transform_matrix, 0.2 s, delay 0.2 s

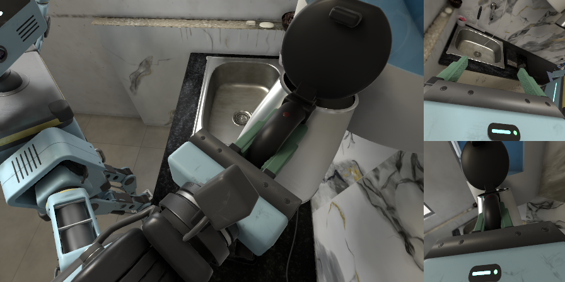R 358 -625 708, 98 19 -11, 19 -98 0, 21. L 437 345 514, 45 -77 -45, -75 -60 27, 110. Camera 218 -695 926, 27 43 -86, 79 -61 -6
right matrix: 0.111 0.189 0.976 0.358 0.016 -0.982 0.188 -0.625 0.994 -0.005 -0.112 0.708; gripper: 0.021
left matrix: 0.478 -0.752 0.454 0.437 -0.214 -0.602 -0.770 0.345 0.852 0.270 -0.449 0.514; gripper: 0.110

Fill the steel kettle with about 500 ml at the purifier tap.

right matrix: 0.065 0.420 0.905 0.365 0.034 -0.908 0.418 -0.650 0.997 0.004 -0.073 0.707; gripper: 0.000
left matrix: 0.478 -0.752 0.454 0.437 -0.214 -0.601 -0.770 0.346 0.852 0.270 -0.448 0.514
